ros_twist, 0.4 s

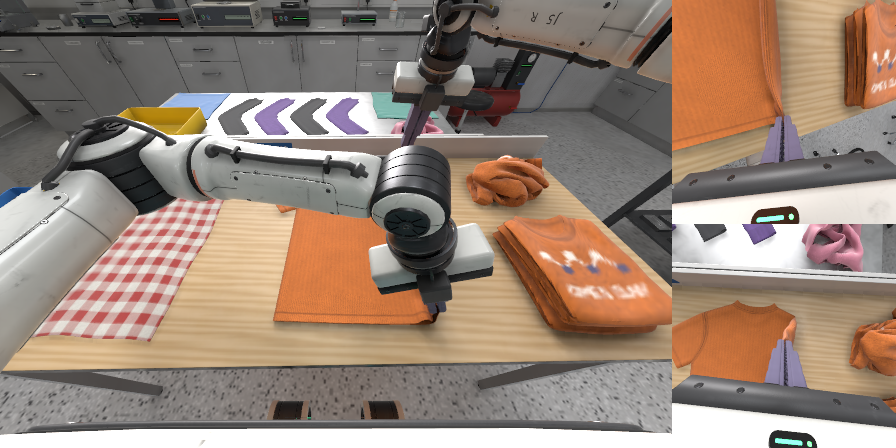R 648 -172 154, 30 0 -95, -8 -100 -3, 2. L 293 -165 63, 0 -39 -92, 0 -92 39, 3. Base. Head 0 49. Camera 148 0 427, 66 0 -75, 0 -100 0

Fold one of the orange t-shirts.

right_twist: {linear: {x: 0.001, y: 0.151, z: -0.052}, angular: {x: -0.17, y: -0.12, z: 0.28}}
right_gripper: {position: 0.004}
left_twist: {linear: {x: -0.001, y: 0.058, z: -0.011}, angular: {x: -0.35, y: -0.01, z: 0.00}}
left_gripper: {position: 0.004}
cmd_vel: {linear: {x: 0.000, y: 0.000}, angular: {z: 0.000}}
head: {pan: 0.00, tilt: 0.00}
